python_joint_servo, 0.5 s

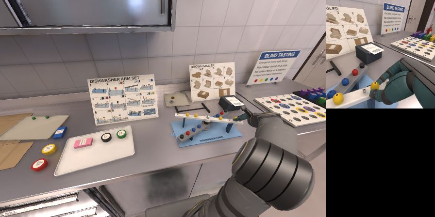R joints 72 6 16 108 52 29 -15, 416 -347 129, 59 25 -77, 40 -91 1, 5, tips 13 28 104, 13 53 105, 5 37 55. Torso joints 462. Base. Camera 24 141 564, 78 -16 -61, -20 -98 0
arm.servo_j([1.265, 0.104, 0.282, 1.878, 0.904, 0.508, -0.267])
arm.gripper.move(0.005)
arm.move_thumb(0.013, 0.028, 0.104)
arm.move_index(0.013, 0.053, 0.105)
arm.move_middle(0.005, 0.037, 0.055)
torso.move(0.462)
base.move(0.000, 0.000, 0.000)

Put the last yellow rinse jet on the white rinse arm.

arm.servo_j([1.228, 0.141, 0.322, 1.909, 0.973, 0.393, -0.330])
arm.gripper.move(0.000)
arm.move_thumb(0.013, 0.031, 0.103)
arm.move_index(0.014, 0.049, 0.105)
arm.move_middle(0.005, 0.037, 0.056)
